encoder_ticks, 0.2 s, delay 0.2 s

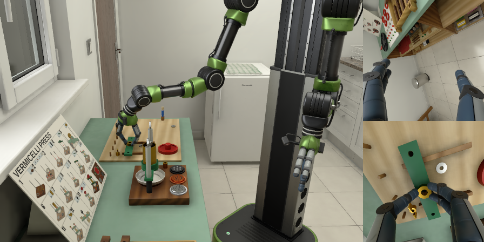R joints 17 15 73 -25 -58 -138, 578 -414 48, -2 1 -100, -62 79 2, 17, tips 0 -18 145, 12 16 147, -12 17 146. L joints 20 -10 120 0 -104 0, 473 364 168, 67 24 -70, -66 -24 -71, 126, tips 0 75 145, 12 -74 147, -12 -74 147. Torso joints 728. Base. Camera 1292 731 683, -62 -69 -37, -74 67 1
2242,2224,2883,1762,1387,481,17,0,-18,145,12,16,147,-12,17,146,2277,1934,3412,2047,861,2044,126,0,75,145,12,-74,147,-12,-74,147,728,0,0,2048

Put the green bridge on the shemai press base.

2226,2225,2926,1764,1342,477,3,0,-3,139,12,2,142,-12,5,142,2278,1934,3412,2047,861,2043,126,0,75,145,12,-74,147,-12,-74,147,728,0,0,2048
